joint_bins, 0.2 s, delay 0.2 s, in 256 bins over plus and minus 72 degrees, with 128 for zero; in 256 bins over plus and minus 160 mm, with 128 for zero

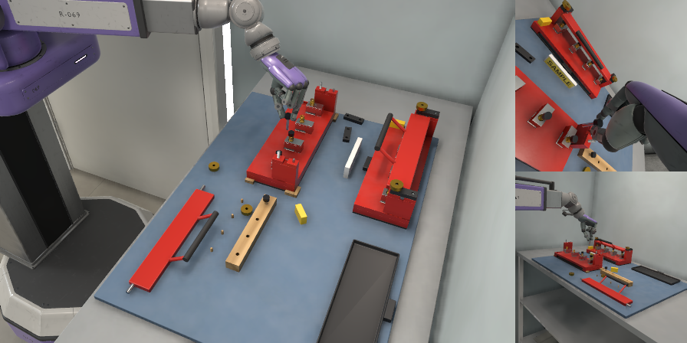R joints -20 91 86 -29 -59 20, 700 157 180, 4 -30 -95, 100 4 3, 0, tips 15 39 122, 16 64 122, 7 32 70, -8 29 64, -17 31 57. Torso joints 668. Base. Camera 1029 -627 820, -33 64 -69, 89 46 0

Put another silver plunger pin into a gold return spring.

121 125 140 124 127 136 0 128 128 128 128 128 128 128 128 128 128 128 128 128 128 128 128 128 128 128
